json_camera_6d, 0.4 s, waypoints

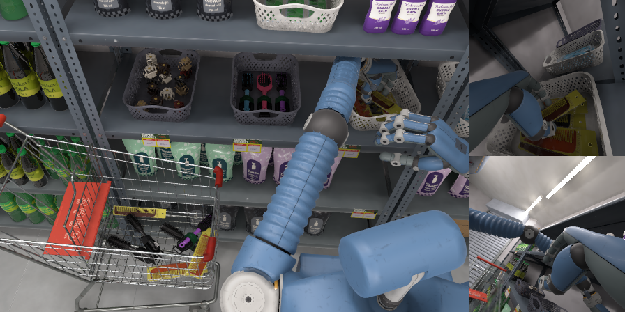R 428 -24 1216, -84 0 54, -40 -69 -61, 44, tips 27 40 198, 37 110 200, 7 110 199, -22 111 193. L 538 -237 1634, 14 53 84, -80 56 -22, 51, tips 27 -35 198, 42 -112 200, 11 -112 199, -19 -69 90. Camera 2133, 0 -62 -78
{"right": {"position": [0.428, -0.024, 1.216], "rotation": [-0.373, 0.727, -0.577, -0.396, -0.687, -0.609], "gripper": 0.044, "thumb": [0.027, 0.040, 0.198], "index": [0.037, 0.110, 0.200], "middle": [0.007, 0.110, 0.199], "ring": [-0.022, 0.111, 0.193]}, "left": {"position": [0.538, -0.237, 1.634], "rotation": [0.582, 0.638, -0.504, -0.801, 0.557, -0.219], "gripper": 0.051, "thumb": [0.027, -0.035, 0.198], "index": [0.042, -0.112, 0.200], "middle": [0.011, -0.112, 0.199], "ring": [-0.019, -0.069, 0.090]}}

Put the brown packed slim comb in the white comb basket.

{"right": {"position": [0.428, -0.024, 1.216], "rotation": [-0.373, 0.727, -0.577, -0.397, -0.687, -0.609], "gripper": 0.044, "thumb": [0.027, 0.039, 0.198], "index": [0.037, 0.110, 0.199], "middle": [0.007, 0.110, 0.199], "ring": [-0.022, 0.111, 0.193]}, "left": {"position": [0.535, -0.230, 1.642], "rotation": [0.582, 0.638, -0.504, -0.801, 0.558, -0.218], "gripper": 0.036, "thumb": [0.027, -0.043, 0.197], "index": [0.042, -0.108, 0.199], "middle": [0.011, -0.109, 0.198], "ring": [-0.019, -0.069, 0.089]}}
